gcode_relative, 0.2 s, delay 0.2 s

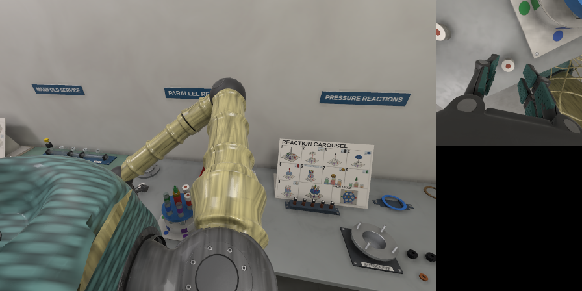R 501 152 77, -1 0 -100, -82 -57 1, 48. Base. Camera -48 -234 789, 84 4 -54, 3 -100 -4

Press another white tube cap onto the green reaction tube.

G91 G1 X-0.4 Y0.8 Z-6.6
